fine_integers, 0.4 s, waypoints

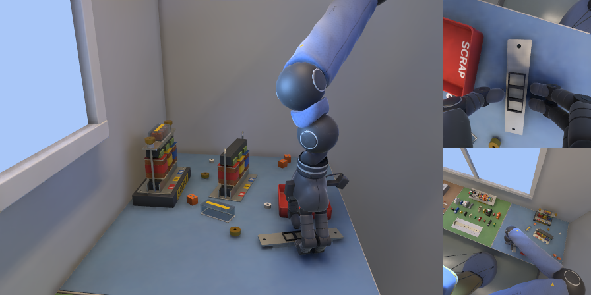R 537 -385 863, 6 -17 -98, -34 92 -18, 42, tips 0 -33 158, 15 32 160, -15 32 160. Base. Camera 562 317 1322, 20 -92 -34, -98 -21 -1
53664,-38548,86268,-5428,30517,-2735,4242,0,-3327,15845,1517,3156,16006,-1517,3173,16021,0,0,0

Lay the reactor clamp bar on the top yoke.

53720,-38527,85757,-5428,30495,-2716,4257,0,-3337,15842,1517,3106,15997,-1517,3107,16013,0,-2,0
